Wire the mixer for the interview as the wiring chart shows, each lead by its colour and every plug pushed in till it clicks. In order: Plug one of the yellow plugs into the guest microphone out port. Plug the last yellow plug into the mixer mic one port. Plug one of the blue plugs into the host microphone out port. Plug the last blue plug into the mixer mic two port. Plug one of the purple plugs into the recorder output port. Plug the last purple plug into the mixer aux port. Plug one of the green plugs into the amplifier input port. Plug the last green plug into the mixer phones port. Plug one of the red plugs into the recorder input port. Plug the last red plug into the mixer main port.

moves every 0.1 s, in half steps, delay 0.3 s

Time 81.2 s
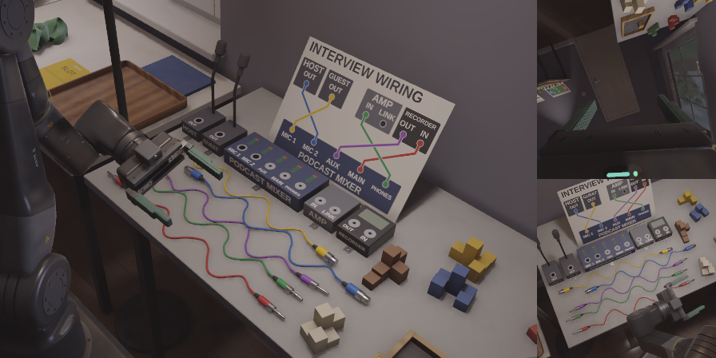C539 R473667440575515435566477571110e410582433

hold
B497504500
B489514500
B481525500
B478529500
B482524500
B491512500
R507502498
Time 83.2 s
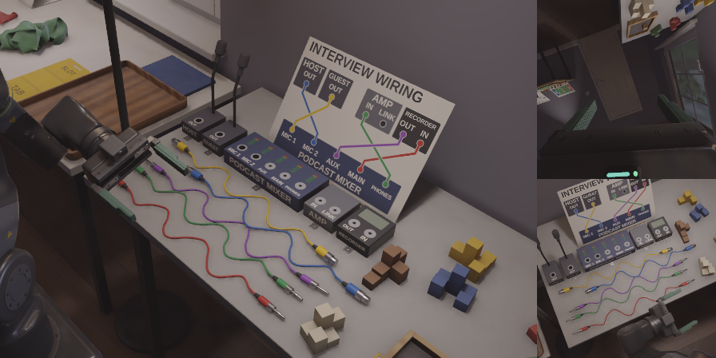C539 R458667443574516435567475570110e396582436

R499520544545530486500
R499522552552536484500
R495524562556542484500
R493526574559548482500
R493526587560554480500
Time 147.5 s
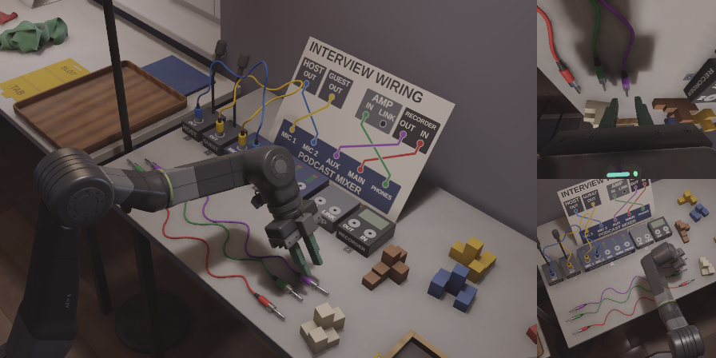C539 R528730457539585465566500575029e425660438

R498518499
R498510499
hold
hold
R498498499500500500471
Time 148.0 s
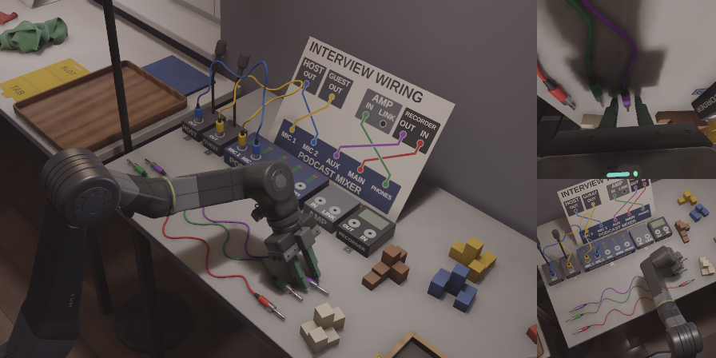C539 R528739457539585465567500574029e427661440

hold
hold
hold
hold
hold
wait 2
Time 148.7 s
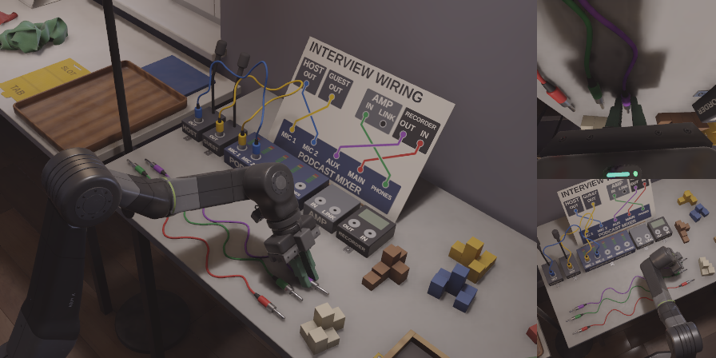C539 R528740457539585465567500574014e427661440

R498486499501500498500
R500472500503502499500
R501458504513508500500
R503454510521516501500
R508454513527520501500
R511460518530522500500
R512464521530522500500
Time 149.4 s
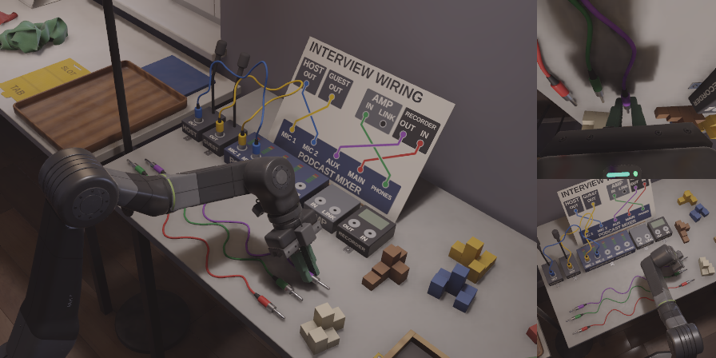C539 R528735457538587467569497572014e426660439

R511468523530522500500
R512472525532522500500
R514476526532522500500
R514478526529522502500
R514480528529522502500
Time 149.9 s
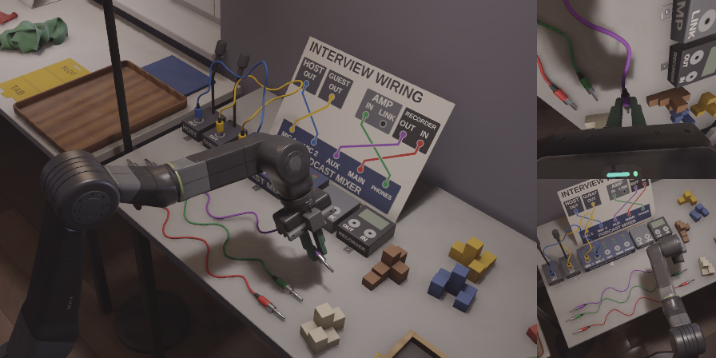C539 R531724463533593485582480553014e427660437

R515484529532522500500
R516486527532522500500
R514486526530520500500
R514486526530520500500
R514486522532522500500
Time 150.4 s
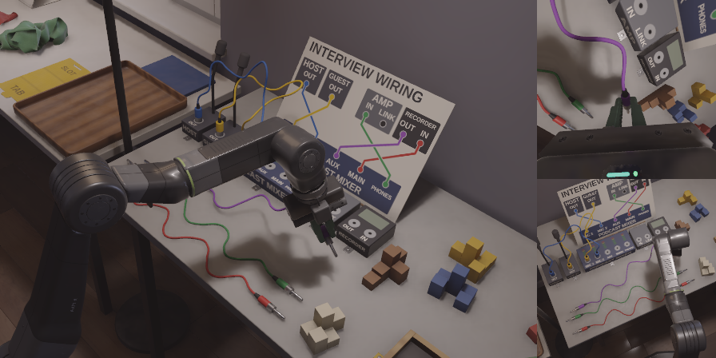C539 R536719471531595505591469527014e430661437

R514488522532522500500
R513488524530522500500
R513488524530522500500
R514490522530522500500
R514490520530522500500
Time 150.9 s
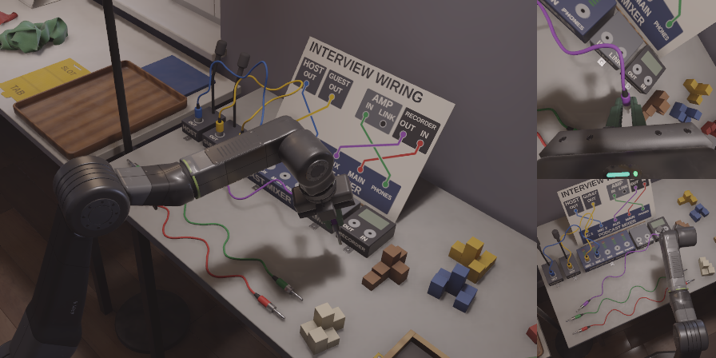C539 R540716477534590526594466498014e432662435

R514492520532522500500
R512494519532522500500
R512496519530522500500
R512496519530522500500
R515498518530522500500
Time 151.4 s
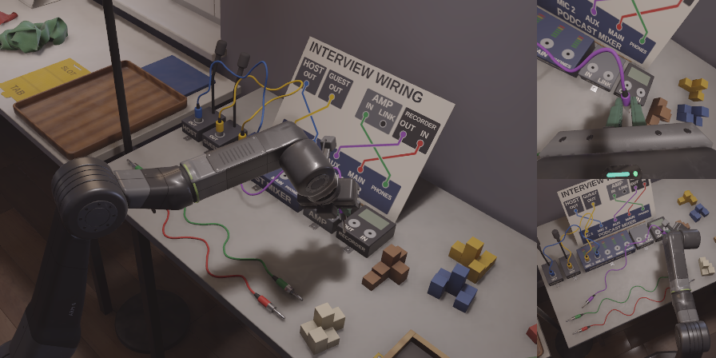C539 R545714484541581542590471468014e431661433

R514500515530522500500
R514502513532522498500
R513504511530522500500
R514506509527520501500
R512510508523516500500
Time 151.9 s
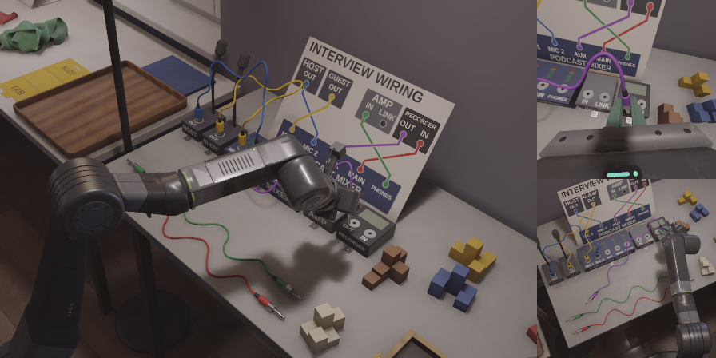C539 R549714489551567554581484443014e430660433

R510512508515510499500
R510510508509506499500
R504506506
hold
hold
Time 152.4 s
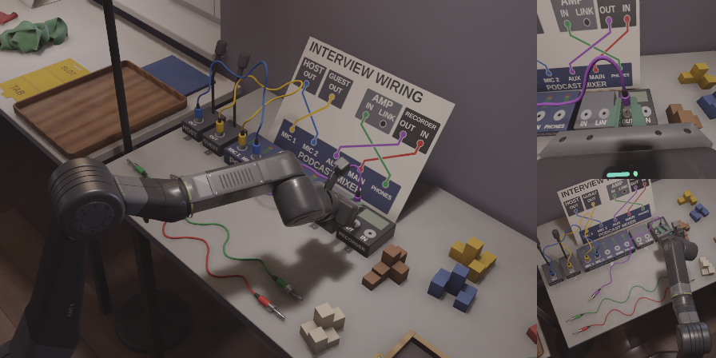C539 R553717492561554559570499429014e431661433

hold
hold
hold
hold
hold
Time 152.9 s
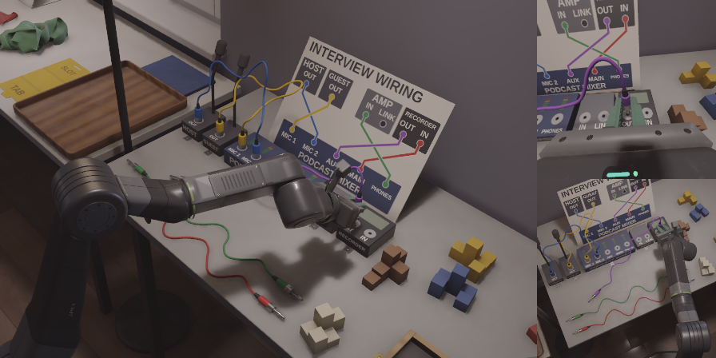C539 R554718492562553559569500428014e431661433

R498500499
R497506501
R497512501502500501500
R497516501
R496514499
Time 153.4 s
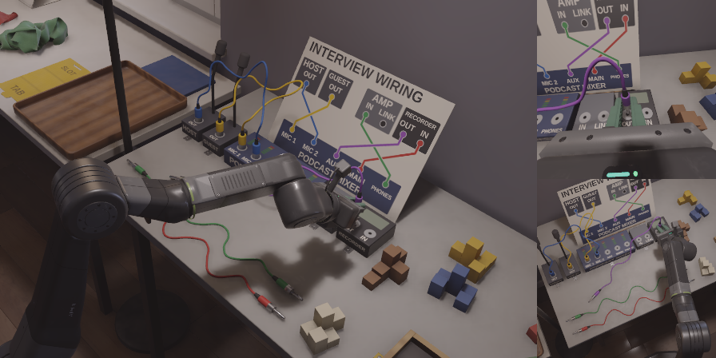C539 R554718492561553559569500428014e431661433

R496508499
hold
hold
hold
R498500499
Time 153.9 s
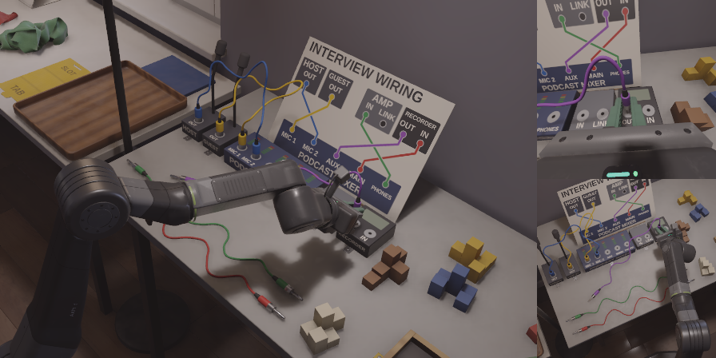C539 R554722493561552559569501428014e432661433

R498510499
R498520499
R498526499
R498532499
R498532499
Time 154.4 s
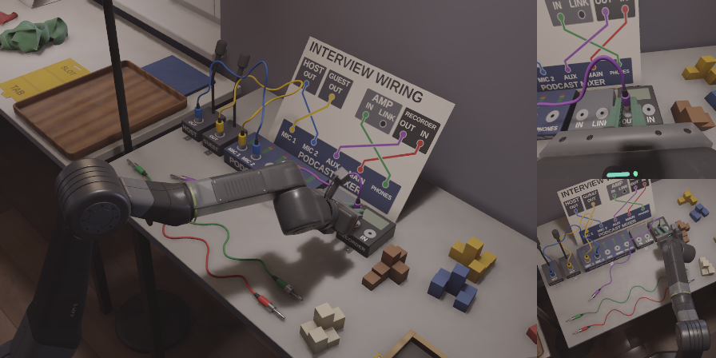C539 R554723493561552559569501428014e433662434

R498540499
R498534499
hold
R498514499
R498506499
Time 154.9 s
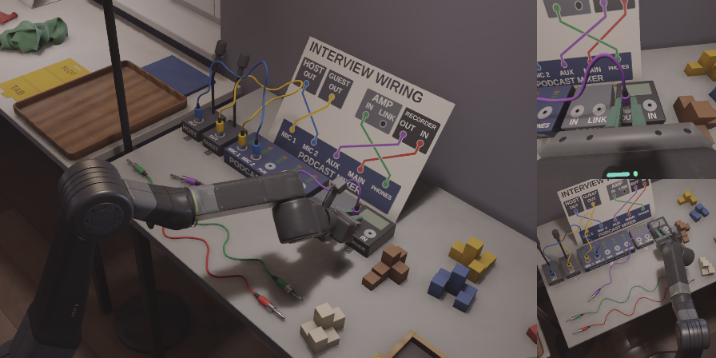C539 R554728493562550560569500428014e434662434

R498500499
R496494499
R496492499
hold
hold
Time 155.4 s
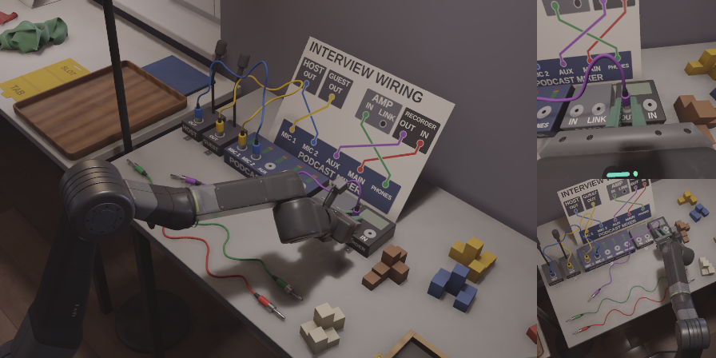C539 R554728493562552559569501428014e434662434

R498496499
hold
hold
hold
R498498499
hold
hold
hold
R498498499500500500514
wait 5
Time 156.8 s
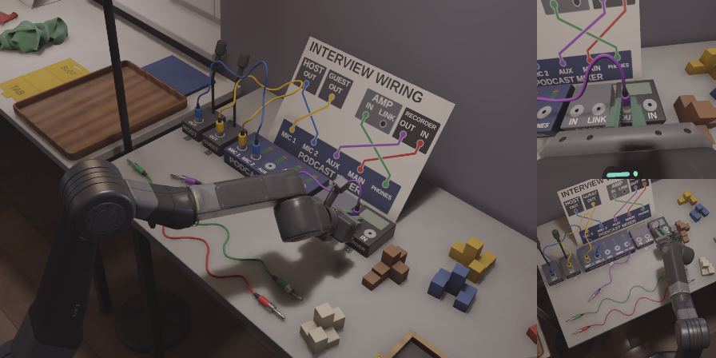C539 R554728493561553559569501428014e434662434

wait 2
R490488492
R479478486500502500500
R462466481498504506500
R447462482497508514500
R438470495497512522500
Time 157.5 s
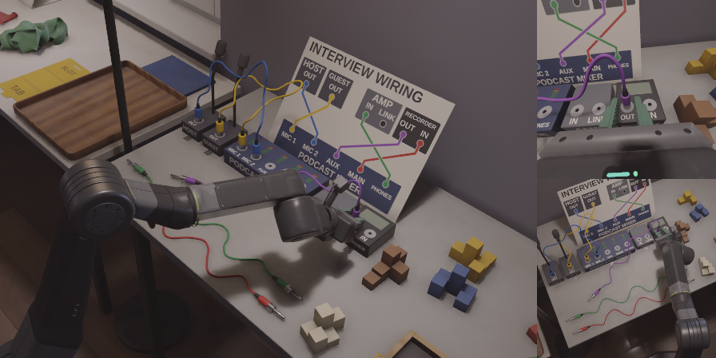C539 R554727492561553559569501428028e433662434

R436482514495516528500
R436492526493518532500
R436498531493516532500
R438498533493516532500
R437498535493518532500
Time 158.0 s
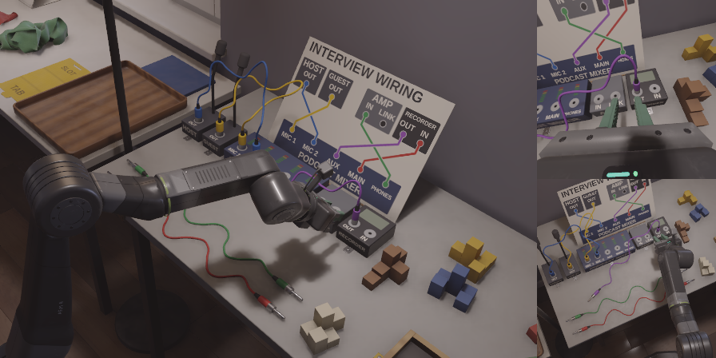C539 R540720490557563552561509422028e421657431

R437498535493518532500
R438498533493516532500
R436500533493516532500
R435500535495516532500
R434498537495516532500
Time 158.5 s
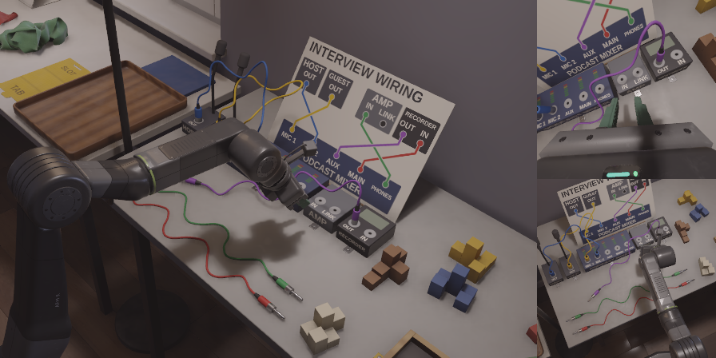C539 R523719500543582539543519412028e416656434

R435500535493516532500
R435500535493516532500
R435500535495516532500
R433500534496518530500
R435502535493518532500
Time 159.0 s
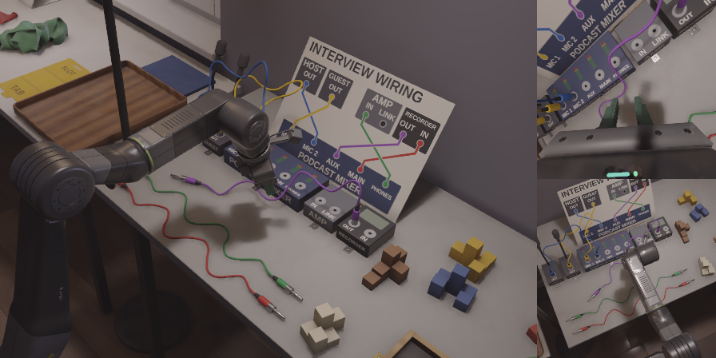C539 R505719510522593528521524405028e416658440

R434500537493516532500
R434502537495516532500
R435502535495516532500
R435500535495516532500
R434502537493516532500
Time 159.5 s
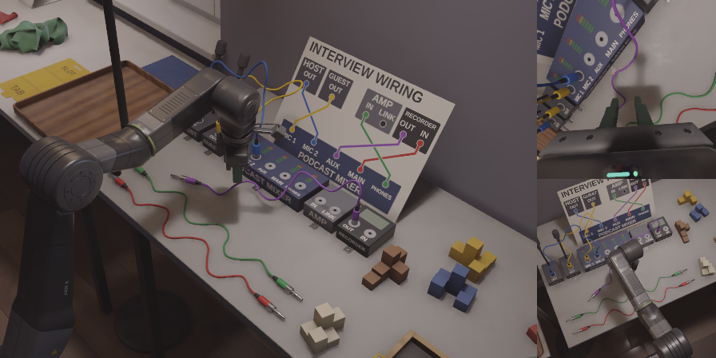C539 R487720520497598521498521402028e418660447

R433502536493516532500
R434508537495518532500
R439512534496518530500
R450520527495514528500
R464526517496512524500
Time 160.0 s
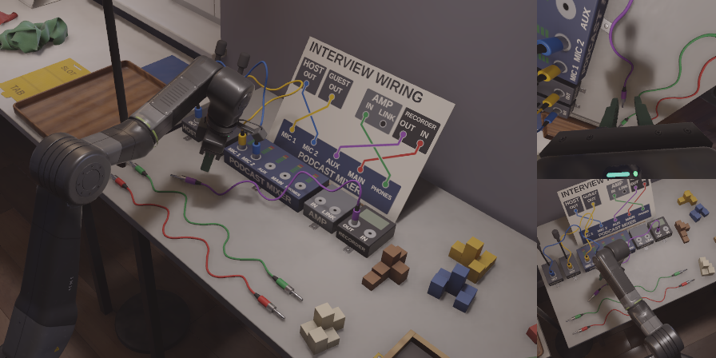C539 R469721530471594517478511403028e419663454

R480524508499508516500
R493518502499504508500
R498510499501502504500
hold
hold
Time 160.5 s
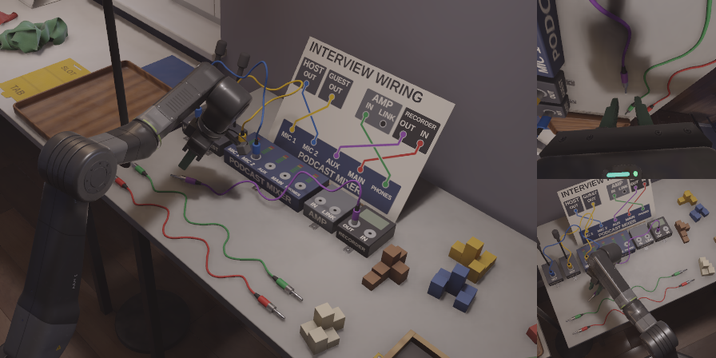C539 R457726537453586518464500407028e421666458

hold
R501510498
R503522499
R503534499501502498500
R503540499
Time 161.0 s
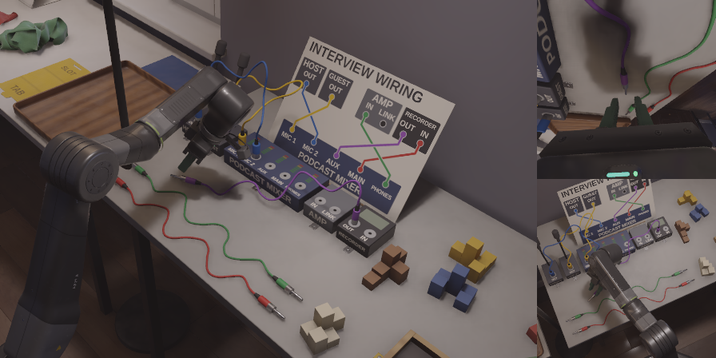C539 R457728537451585519463500407028e422666459

R500536500
R498528499
R499518497
R499510497
hold
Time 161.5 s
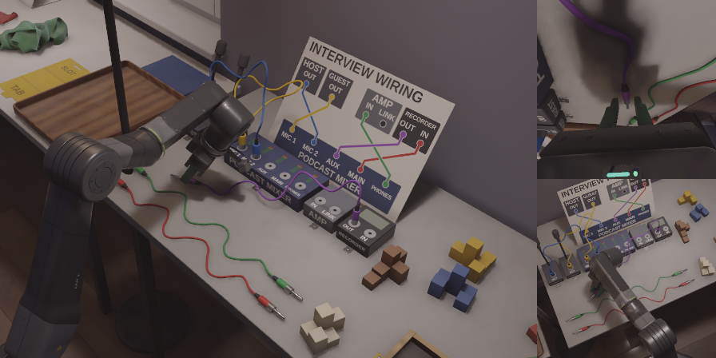C539 R458738537452585520462500407028e423667460

hold
R500498500500500500472
hold
hold
R499498497
hold
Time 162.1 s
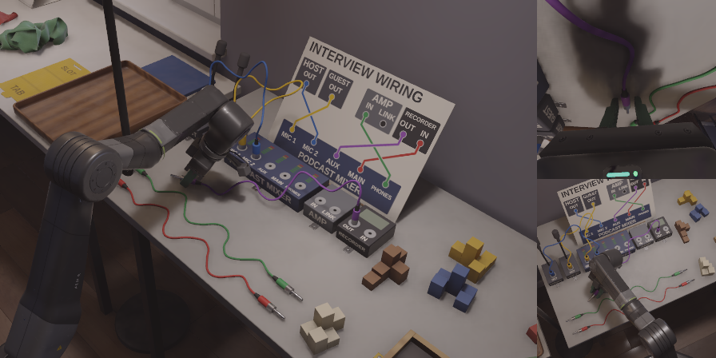C539 R458740537452585520462500407028e423667460

hold
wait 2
R501486498
R500470500501498496500
R504452499502494488500
R510442501505488479500
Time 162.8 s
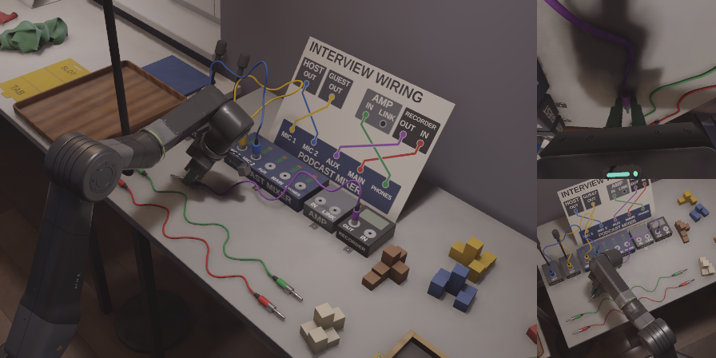C539 R458740537452585519462500407013e423667460

R521444501505484472500
R529452502507482468500
R535460502507482467500
R538466500505482466500
R540472499505482466500
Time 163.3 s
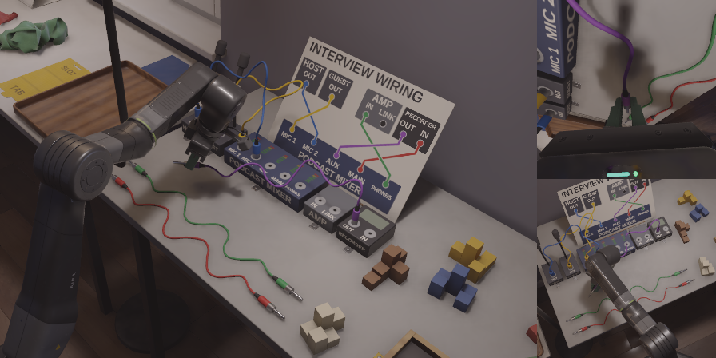C539 R462727538466592518473509404013e419665458

R543478498507482467500
R543482498507482467500
R540484499507482467500
R539486499507482467500
R539486497505482466500
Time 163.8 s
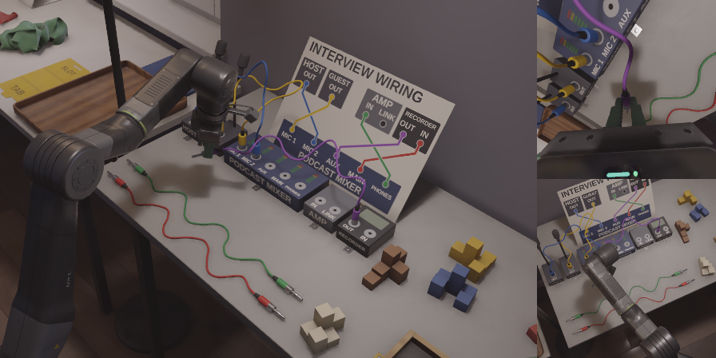C539 R473719538493598521495520402013e416663456

R539484497505482466500
R537486496507482467500
R535486495507482467500
R535486495507484467500
R535488495507484467500
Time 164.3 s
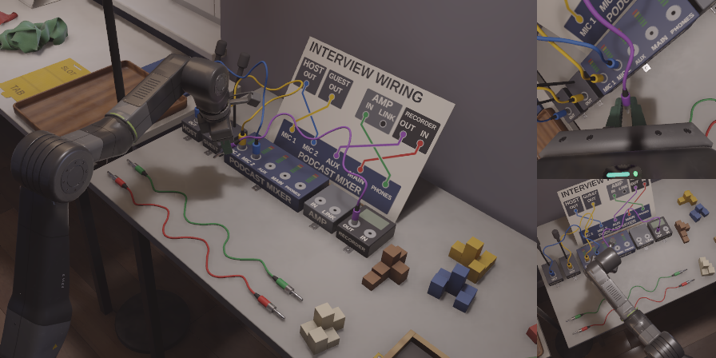C539 R484715538519594527519524405013e413661452

R535488495507482467500
R535490495507482467500
R535492495507482467500
R534494495507482468500
R532498498507482468500
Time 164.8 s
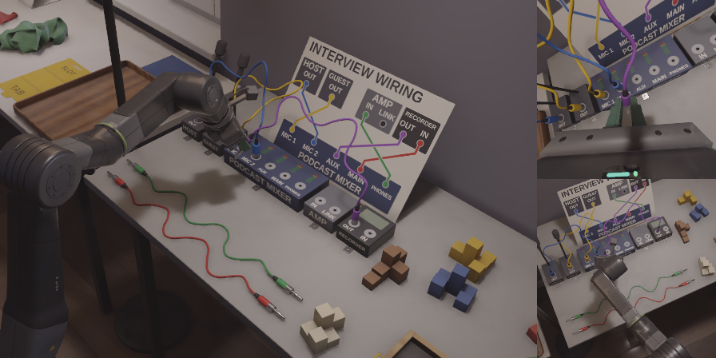C539 R494712537541582539542520412013e409658446

R532502500507482467500
R531506502507484467500
R525508507506484470500
R519514511505486474500
R516516510504492482500
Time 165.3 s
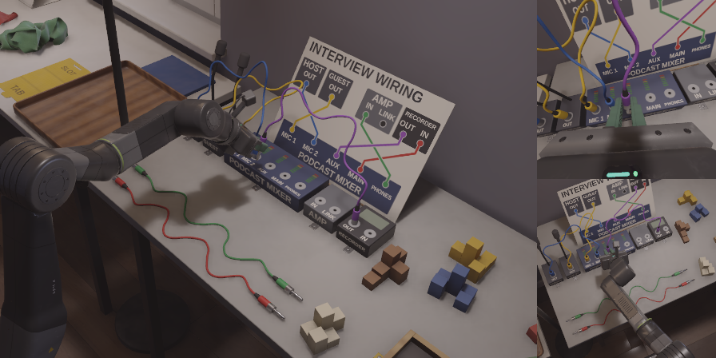C539 R504712537557564552561509422013e408656441

R511512510503496491500
R506506506501498496500
hold
hold
hold
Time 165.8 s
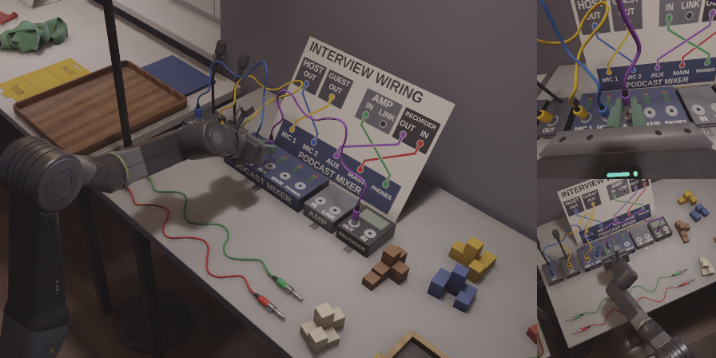C539 R509716540562552559569500428013e411657443

R496506499
R496512499
R499518497
R499516497
R498510499
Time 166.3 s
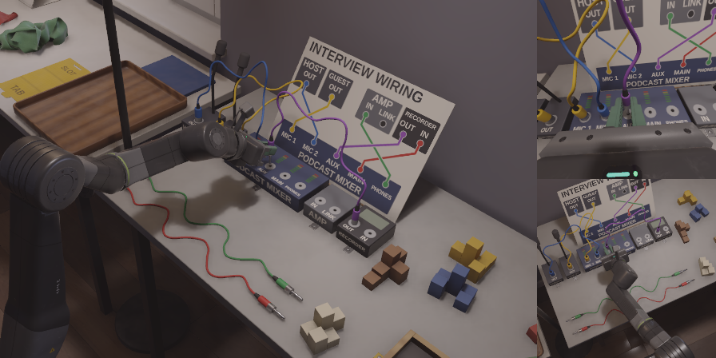C539 R508718540562552559569500428013e411657444

hold
hold
R497496497
R497498497
R497508497
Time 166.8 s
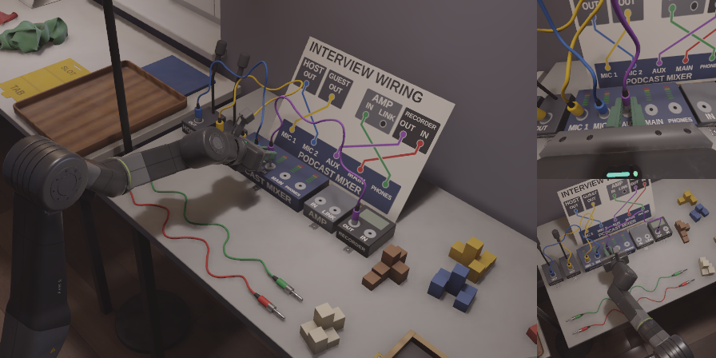C539 R509721540562552559569500428013e412658445

R497520497
R499526497
R499534497
R499534497
R499542497
R497538497497500503500
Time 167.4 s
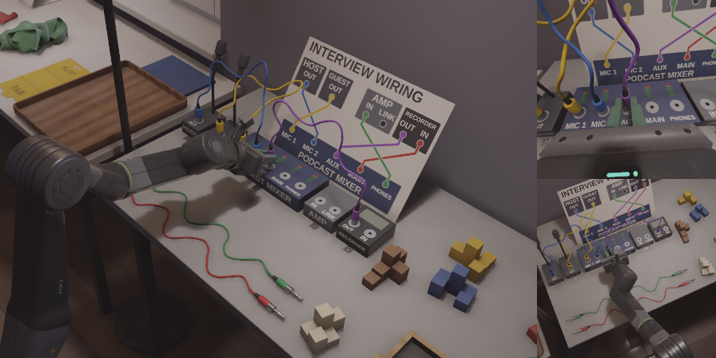C539 R509724540562551559569500428013e413658445

R497522497
R497514497
R497506497
R497498497
R497494497
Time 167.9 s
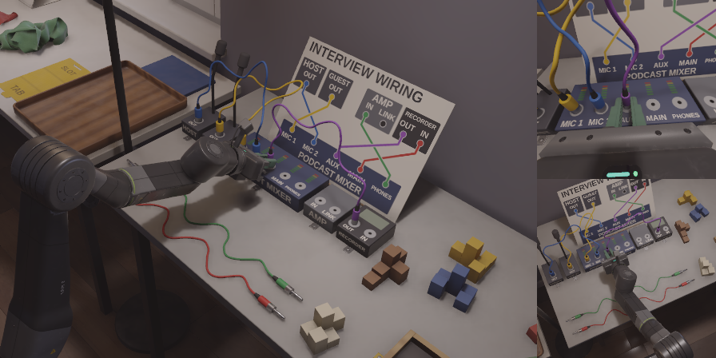C539 R509727540562550560569500428013e415659446

R497492497
hold
hold
hold
R499498497
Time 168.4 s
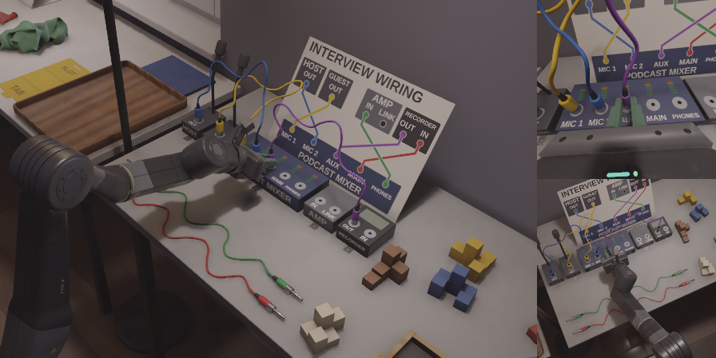C539 R509727540562552559569500428013e414659446

hold
hold
hold
R499498497500500500515
hold
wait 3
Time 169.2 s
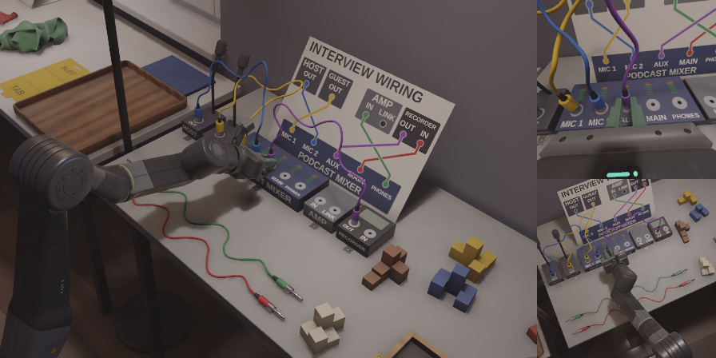C539 R509727540562552559569500428013e414659446

hold
R490488492
R483476481498500499500
R476466466492496499500
R474466453483490500500
R479474450476484502500
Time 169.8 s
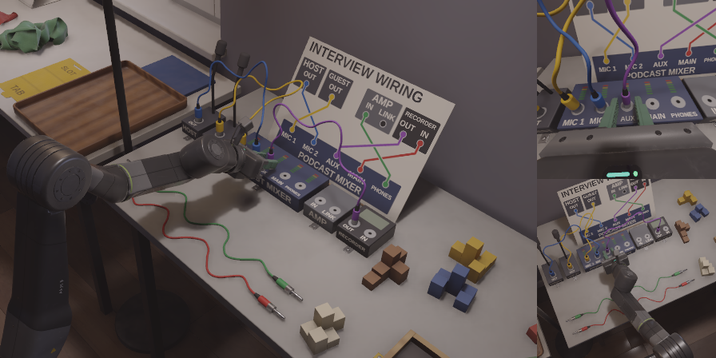C539 R508725539562552559569500428028e414658445

R487486451472480503500
R496492450468478502500
R501494448468478500500
R503498448470478500500
R506498447470478502500
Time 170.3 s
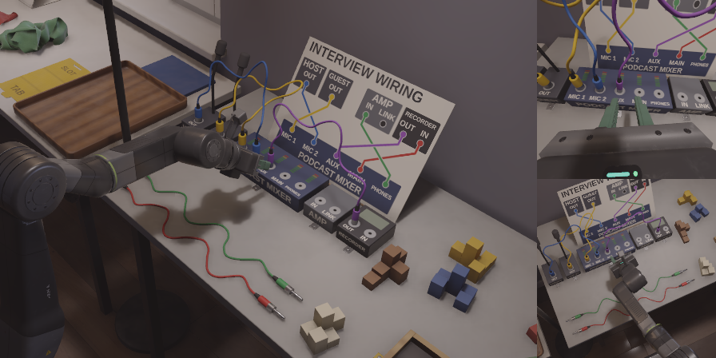C539 R503719527553564556578487439028e406654435

R508498446468480502500
R508498446468480500500
R508500446468480500500
R508500446468478500500
R508500446470478500500
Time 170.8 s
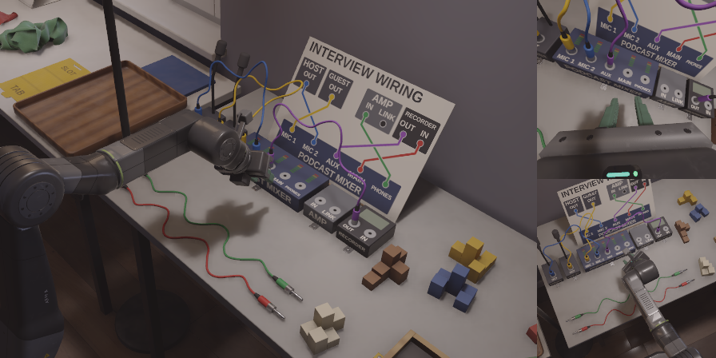C539 R504718512542579545589473463028e407654432

R508500446470480502500
R508500446468480502500
R508500446468480500500
R508502446470480500500
R508502446470480500500
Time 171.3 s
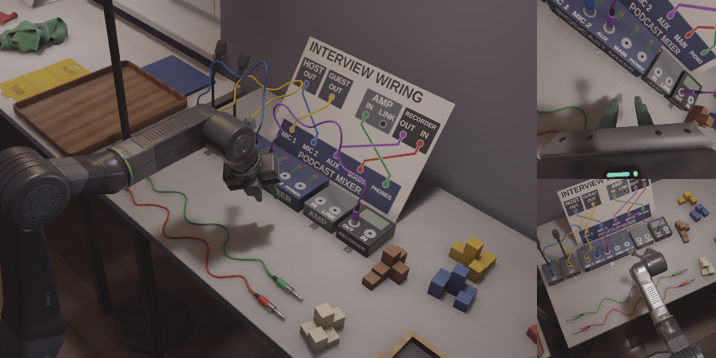C539 R506718497534590528594467491028e409654431

R509502444468478500500
R509502444468478500500
R508502446470480500500
R508502448470480502500
R508502446468480502500
